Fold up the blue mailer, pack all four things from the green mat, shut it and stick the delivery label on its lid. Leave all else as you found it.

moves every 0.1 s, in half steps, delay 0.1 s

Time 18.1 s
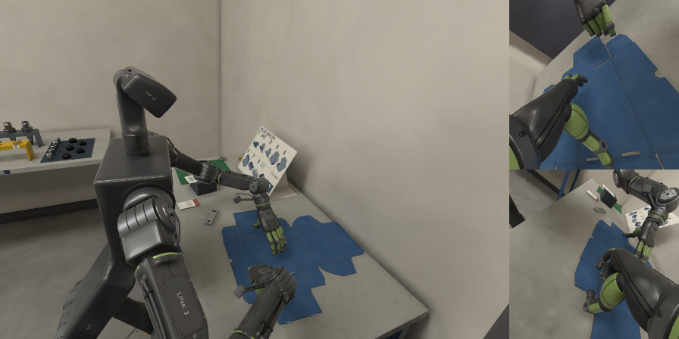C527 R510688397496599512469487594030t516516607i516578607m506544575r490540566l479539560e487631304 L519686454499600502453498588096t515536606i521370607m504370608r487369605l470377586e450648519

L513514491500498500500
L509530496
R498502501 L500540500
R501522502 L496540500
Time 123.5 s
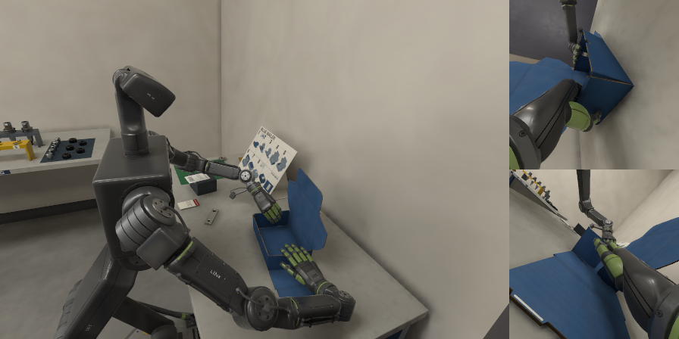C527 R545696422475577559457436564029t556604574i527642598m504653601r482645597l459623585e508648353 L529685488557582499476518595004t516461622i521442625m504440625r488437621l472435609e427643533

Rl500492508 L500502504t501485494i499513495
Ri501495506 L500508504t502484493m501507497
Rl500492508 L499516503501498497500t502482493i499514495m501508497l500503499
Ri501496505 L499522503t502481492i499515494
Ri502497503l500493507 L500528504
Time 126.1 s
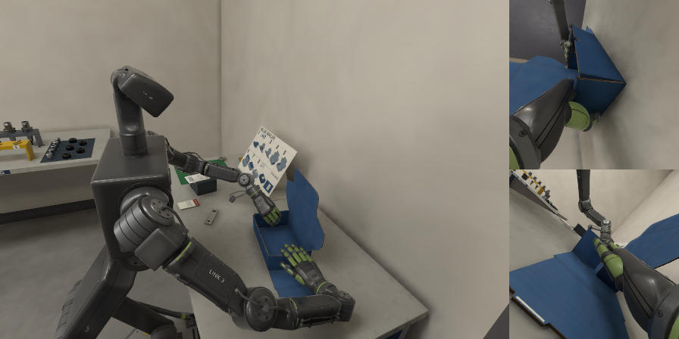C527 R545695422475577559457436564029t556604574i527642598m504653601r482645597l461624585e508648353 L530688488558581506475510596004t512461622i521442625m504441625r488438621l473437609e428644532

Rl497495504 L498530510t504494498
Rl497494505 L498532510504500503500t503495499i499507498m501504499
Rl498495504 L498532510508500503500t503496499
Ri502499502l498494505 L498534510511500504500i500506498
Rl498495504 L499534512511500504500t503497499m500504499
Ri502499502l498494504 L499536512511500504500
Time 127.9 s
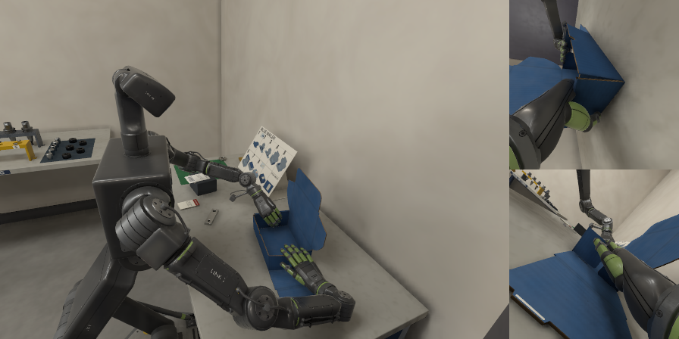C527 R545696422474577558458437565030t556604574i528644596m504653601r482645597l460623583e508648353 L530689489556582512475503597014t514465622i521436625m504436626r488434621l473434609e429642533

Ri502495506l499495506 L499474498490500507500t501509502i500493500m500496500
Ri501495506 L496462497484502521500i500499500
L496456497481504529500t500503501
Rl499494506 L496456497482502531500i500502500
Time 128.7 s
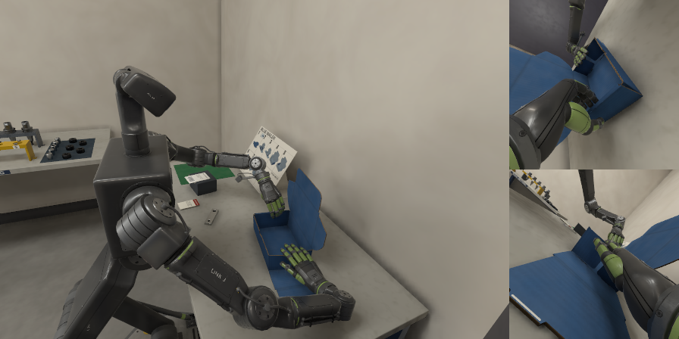C527 R545696422474577559458437565030t556604574i527644596m504653601r482645597l460623584e507648353 L528673488525597498473509596031t515476625i521430625m504430625r488430621l473428609e442633534

L492456479503496532500
Ri501496505 L490468467503498532500
L493482472503498523500
Ri502496504
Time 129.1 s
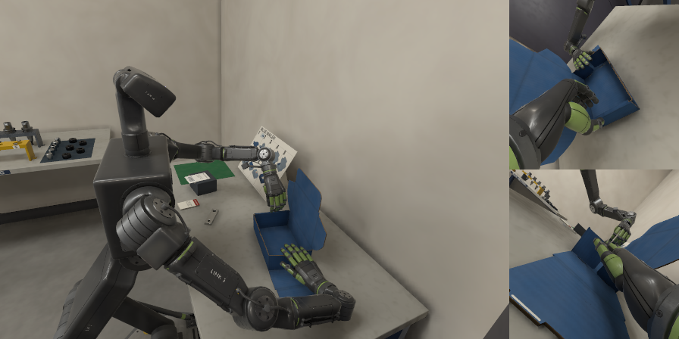C527 R545696422474577559458436565030t556604574i526645596m504653601r482645597l460623584e507648353 L525665483501600500470500595031t515476625i521430625m504430625r488430621l473428609e451628531

Ri502494507l498493507
Ri503494506
R492516497i504494506 L499500498
R495492489i504495504 L506500472497500499500
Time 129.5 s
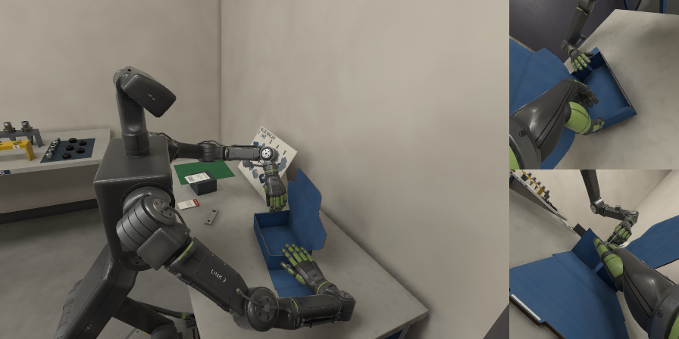C527 R545696422474577559458436565029t556604574i525643598m504653601r482645597l460622586e507648352 L525665483500600500470500595031t515476625i521430625m504430625r488430621l473428609e451628531

R497460481i505496504l499495505 L514502442
R501438475488504499500i505498501 L515510428500498500500
R504432471484508495500i501502497l502503497 L515520430
R502440468479512495500i498505494l501505495e498468432 L506544453
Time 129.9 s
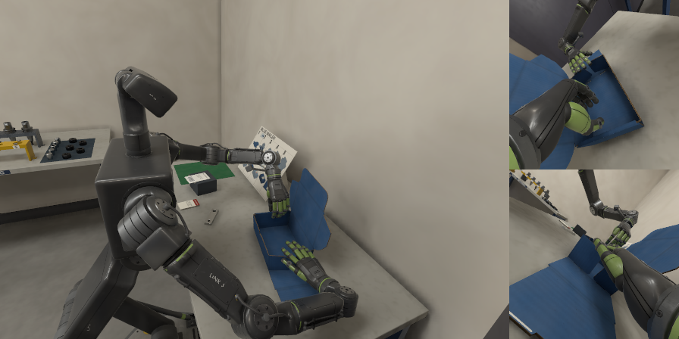C527 R546687418476580554459441570026t556604574i529636605m504653601r482645597l459617591e506646341 L528667472500600499469500595031t515476625i521430625m504430625r488430621l473428609e457631526

R503446470475514495500i497506493l501505495 L500566482497498499500
R502450472472516494500 L497576499
R503450474472516494500 L496576502e492524488
R504452471474516493500i500504495 L498552501e496514493
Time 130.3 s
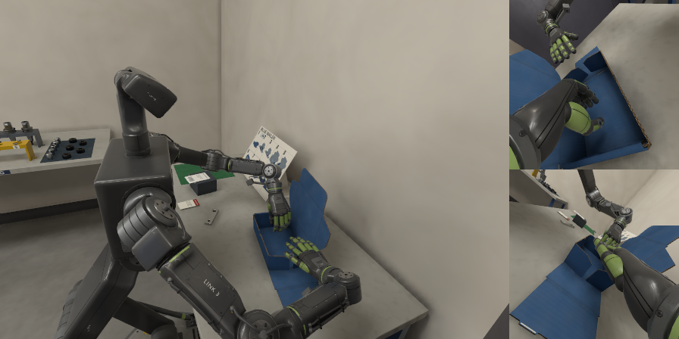C527 R547676411485590540465457583027t556604574i526639603m504653601r482645597l460623586e505637328 L529681467500600498468501595031t515476625i521430625m504430625r488430621l473428609e455637523

R505452469474516493500 L498518501e500506496
R505454469474516493500
R505454471475516495500 L497496499
R504468480482510495500
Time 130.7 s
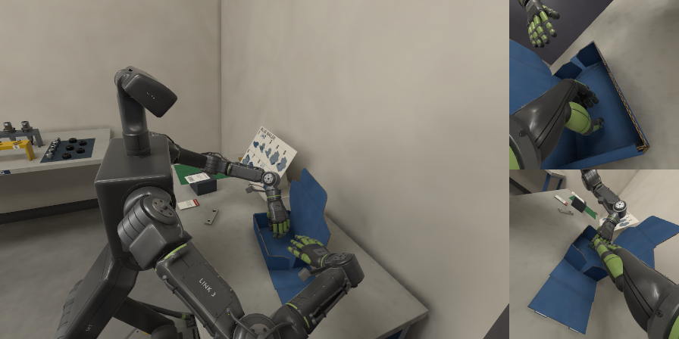C527 R549667403494597523474476594028t556604574i526640602m504653601r482645597l460623585e505628320 L529686467500600498468502595031t515476625i521430625m504430625r488430621l473428609e455638522

R501484493493504499500
hold
R496500502
hold
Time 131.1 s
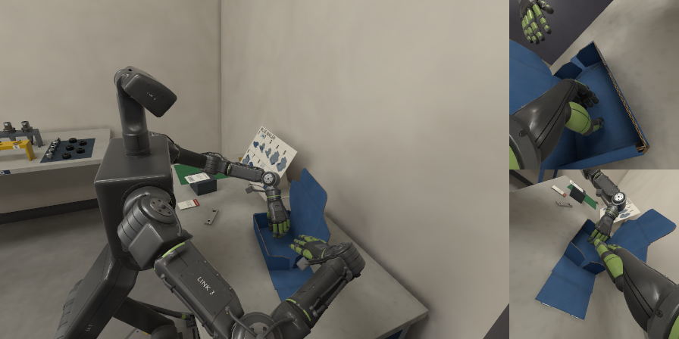C527 R550664401495598518478482596028t556604574i526640602m504653601r482645597l460623585e505627320 L529686467500600498468502595031t515476625i521430625m504430625r488430621l473428609e455638522

hold
hold
R496498500 L496496502
hold
hold
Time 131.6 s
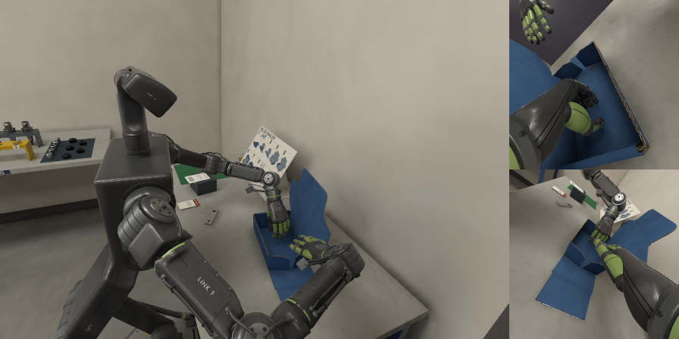C527 R549664401495598518477482596028t556604574i526640602m504653601r482645597l460623585e505627320 L528685467500600498468502595031t515476625i521430625m504430625r488430621l473428609e455638522

hold
Rt501499500i500503497m500500501
Rt515486508i497496504m499488510r500495505
Rt522458526i493483514m499442525r502463522l501485512
Rt507429542i491473520m500403500r505415511l508447518
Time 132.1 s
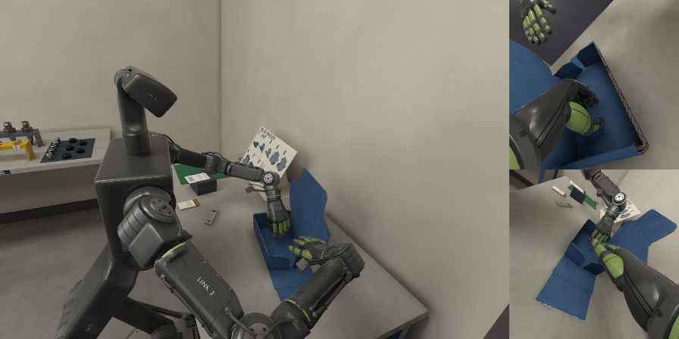C527 R549664401495598518477482596029t575579590i521630610m503616623r483622614l461614593e505627320 L528685467500600498468502595031t515476625i521430625m504430625r488430621l473428609e455638522

Rt466412542i492472517m502411464r507405470l517422491
Rt445423526i496481510m504450451r506437448l516436463
Rt454453508r503480458l515473459
Rt477476497l506497480
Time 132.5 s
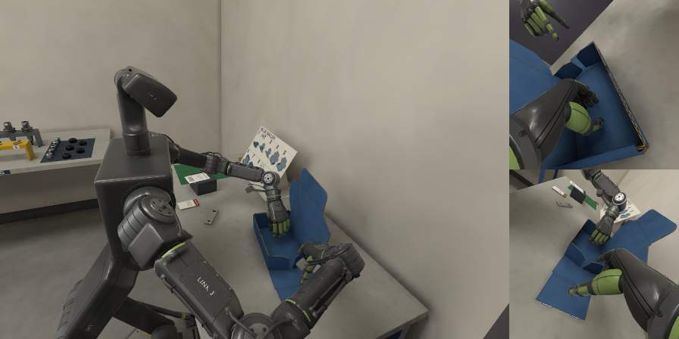C527 R549664401495598518477482596064t528497626i515606623m506544578r490540571l478539567e505627320 L528685467500600498468502595031t515476625i521430625m504430625r488430621l473428609e455638522

Rt488491497m500499497l501499494
Rt493496499r500500499l501500497
Rr500500499l500500498
Rm500500499
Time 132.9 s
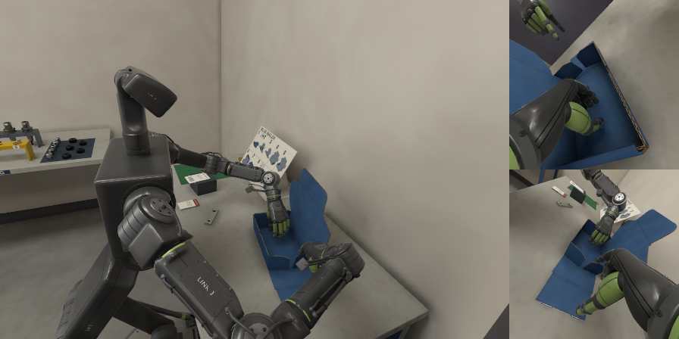C527 R549664401495598518477482596072t515488623i515606624m506543574r490540566l479539560e505627320 L528685467500600498468502595031t515476625i521430625m504430625r488430621l473428609e455638522

Rt499500500
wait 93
R487498520t500504501i500496501 L499510503503500501500
R478500537t500516501i500482499 L502522504
R475502544t500517499i500483498 L502524504
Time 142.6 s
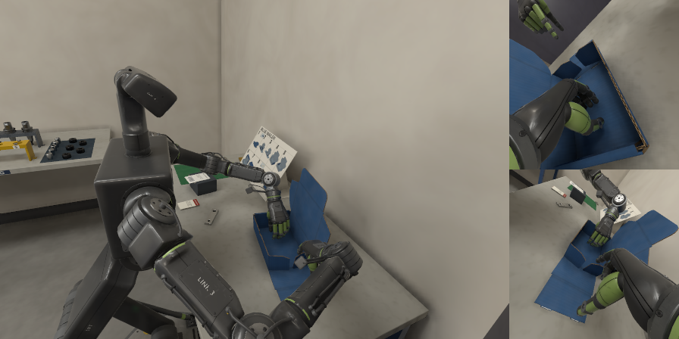C527 R547664405495598518477482596063t515493624i515599625m506543574r490540566l479539560e506628321 L529688468500600500468500595031t515476625i521430625m504430625r488430621l473428609e455639522

R474502542497500499500t500514496i500486492 L499520503
R474502542t500510489i500488484 L496518502
R475500544t501511485i500493490 L496518500
R477502543t500505491i500497493 L496520502
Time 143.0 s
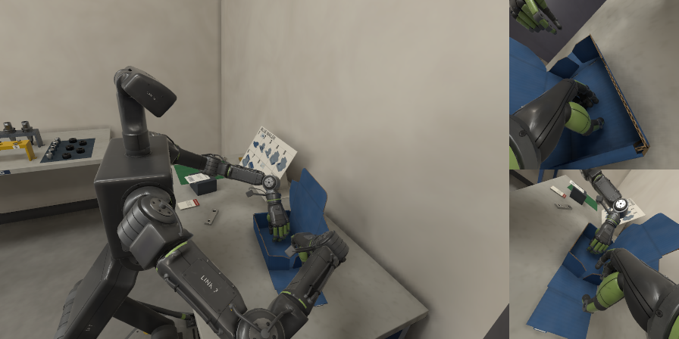C527 R542665414496599517477483596034t516512614i516579611m506543574r490540566l479539560e507630324 L529690468500600500468500595031t515476624i521430625m504430625r488430621l473428609e455640521

R477504543t500504493i500499497
R478508542t499504499i500496498m500500499r500500499l500500499e509506518 L495520503
R481514538t500502497i500499498m499500500r500501500 L495520503500502500500
R486528529t500504500i501495498m500500499r500500499
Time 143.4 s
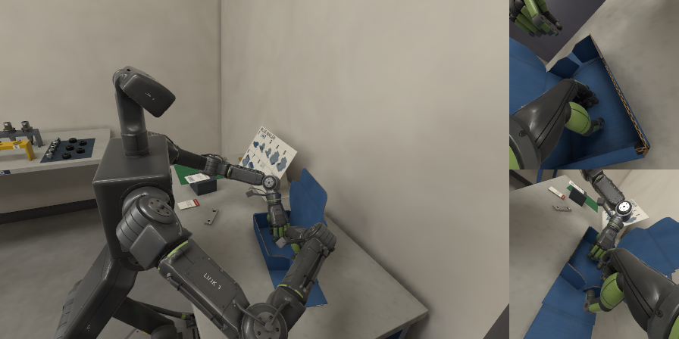C527 R537668424496598517477483596028t516517608i516577608m506543574r490540566l479539559e509632329 L529690468500600500469500595031t515477624i521430625m504431625r488430621l473428609e456640520

R491538518t501499499i500501500m500500501r500500501 Li499500501
R495544507t500499499l500500501
R497544504t500498499 Li499499501
R498544505499498498500
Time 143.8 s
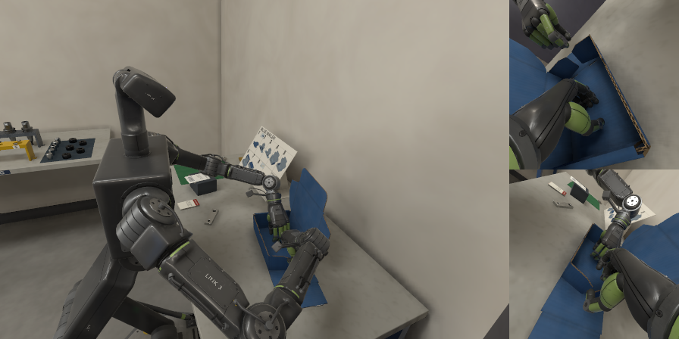C527 R536677425495599517477483596029t516516607i516577608m506543575r490540566l478539560e508636331 L529690467500600499469501595031t515477624i521431625m504430625r488430621l473428609e456640520

R498540510
R495530522500500500500
R491518536 Lt500498500
R490506543 Li500498501
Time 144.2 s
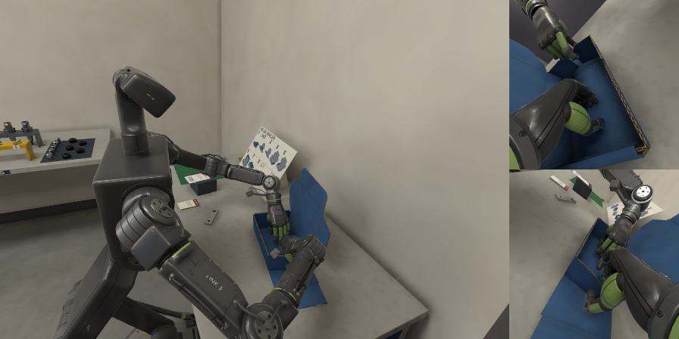C527 R535683431495599517477483596029t516516607i516577608m506543575r490540566l478539560e508639335 L529690467500600499469501595031t515477624i521431625m504430625r488430621l473428609e456640520

R489500546 Li500497501
R489498546
R490500538
R500498500
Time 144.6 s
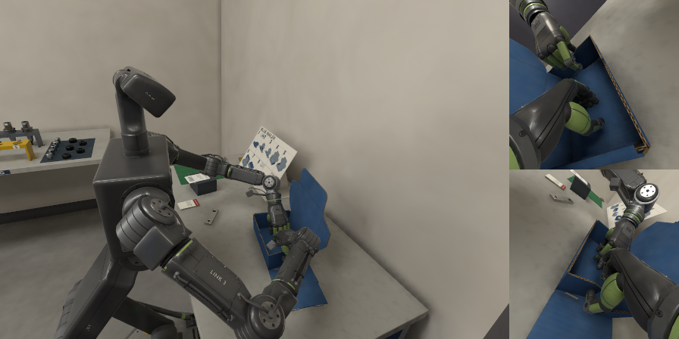C527 R533683439495599516477483596029t516516607i516577608m506544575r490540566l478539560e510641342 L529690468500600499469501595031t515477624i521431626m504430625r488430621l473428609e456640520

R512496461e496488469 Lt499498500i499497500
R527496446e496484464 Li499497500
R537498457
R549498482
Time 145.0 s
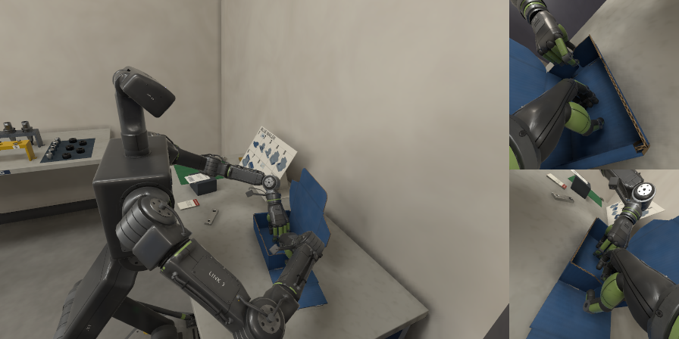C527 R538683430496599517477483596029t516516607i516577608m506544575r490540566l478539560e509639336 L529690468500600500469500595031t515476624i521430625m504430625r488430621l473428609e456640520

R555500508
R543498532
R523500547
R502500559 Li500497501
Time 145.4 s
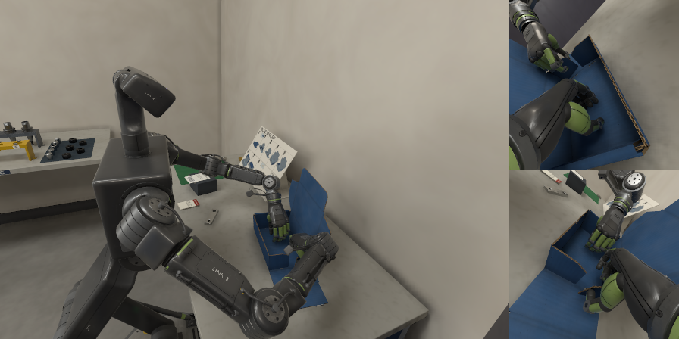C527 R547683437495599516477483596029t516516607i516577608m506544575r490540566l478539560e513638346 L529690468500600500469500595031t515476624i521430625m504430625r488430621l473428609e456640520

R491500558
R492500538
hold
hold
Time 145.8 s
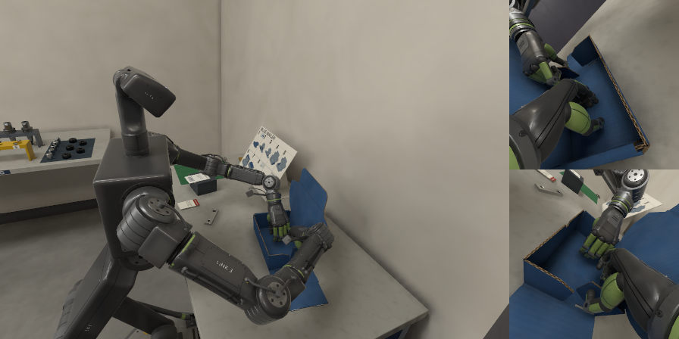C527 R546683444495599516477483596029t516516607i516577608m506544575r490540566l478539560e514639352 L529690468500600499469501595031t515476624i521430625m504430625r488430621l473428609e456640520

hold
hold
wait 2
R502500499 Li500498501
hold
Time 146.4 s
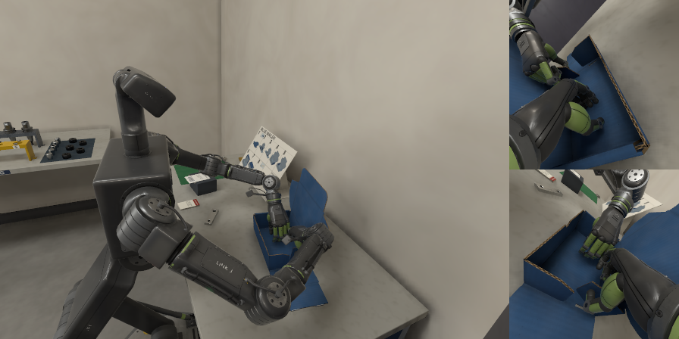C527 R546683443496599516477483596029t516516607i516577608m506544575r490540566l478539560e514639352 L529690468500600499469501595031t515476624i521430625m504430625r488430621l473428609e456640520

hold
hold
R503480470
R506458439499500498500 Lt499499499
R505434437497500499500e503464443 Li500497500
